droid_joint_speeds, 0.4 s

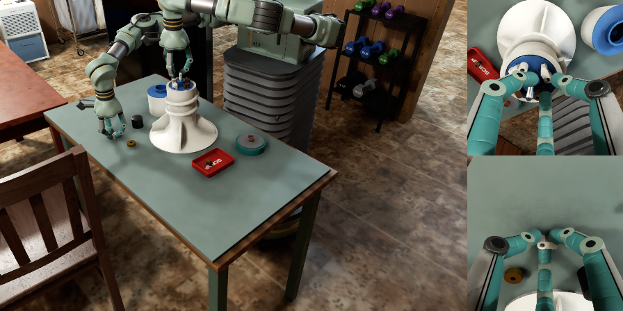R joints 88 28 -103 48 -109 93 -15, 646 -301 778, -1 0 -100, -99 -12 1, 13, tips 0 -14 147, 13 7 147, -13 7 147. L joints 110 -9 -93 67 -105 112 -62, 474 -137 1002, -2 -2 -100, -20 -98 2, 20, tips 0 17 147, 16 -9 147, -16 -9 146. Torso joints 271. Base. Camera 1353 663 1550, -67 -43 -61, -56 83 3

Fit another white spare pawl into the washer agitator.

[0.05, 0.01, -0.01, 0.03, 0.00, 0.05, 0.00, 1.00, 0.000, 0.000, 0.000, 0.000, 0.000, 0.000, 0.000, 0.000, 0.000, 0.12, 0.09, 0.05, 0.12, 0.02, 0.11, 0.45, 0.88, 0.000, 0.000, 0.000, -0.003, 0.002, 0.001, 0.003, 0.001, 0.000, 0.000, 0.000, 0.000, 0.000]
